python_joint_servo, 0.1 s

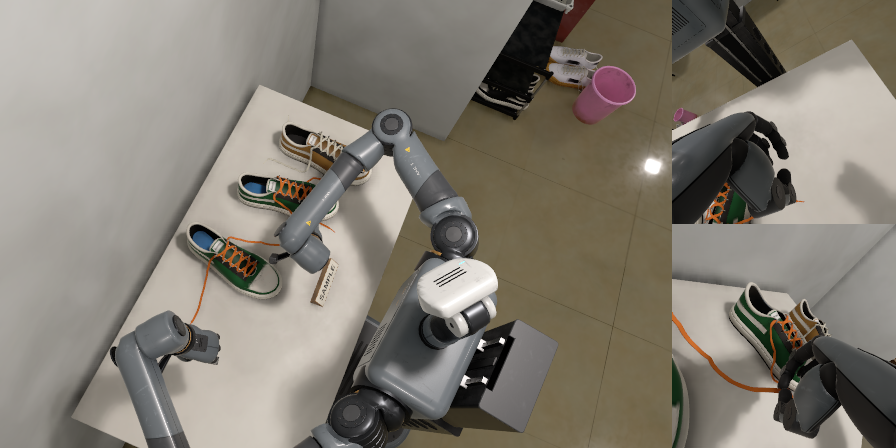R joints 75 55 -83 121 -124 106 -42, 418 -139 103, -1 -2 -100, 55 -83 1, 0, tips 18 38 108, 24 51 109, 6 45 63, -14 43 56. L joints 57 80 -53 101 -75 97 61, 464 264 215, 34 16 -93, 82 43 37, 4, tips 17 -32 108, 25 -61 109, 6 -44 75, -13 -40 67. Torso joints 659. Base. Camera 238 274 1452, 8 -35 -93, -86 -50 11
right.servo_j([1.304, 0.954, -1.452, 2.108, -2.157, 1.851, -0.741])
right.gripper.move(0.000)
right.move_thumb(0.018, 0.038, 0.108)
right.move_index(0.024, 0.051, 0.109)
right.move_middle(0.006, 0.045, 0.063)
right.move_ring(-0.014, 0.043, 0.056)
left.servo_j([0.992, 1.400, -0.922, 1.763, -1.305, 1.687, 1.064])
left.gripper.move(0.004)
left.move_thumb(0.017, -0.032, 0.108)
left.move_index(0.025, -0.061, 0.109)
left.move_middle(0.006, -0.044, 0.075)
left.move_ring(-0.013, -0.040, 0.067)
torso.move(0.659)
base.move(0.000, 0.000, 0.000)

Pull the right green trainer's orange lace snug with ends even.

right.servo_j([1.389, 0.797, -1.569, 2.036, -2.077, 1.828, -0.566])
right.move_thumb(0.019, 0.044, 0.104)
right.move_index(0.023, 0.045, 0.105)
right.move_ring(-0.013, 0.042, 0.057)
left.servo_j([0.991, 1.400, -0.923, 1.765, -1.304, 1.686, 1.065])
left.move_thumb(0.017, -0.032, 0.107)
left.move_index(0.025, -0.060, 0.109)
left.move_middle(0.006, -0.044, 0.074)
left.move_ring(-0.013, -0.040, 0.066)
torso.move(0.660)
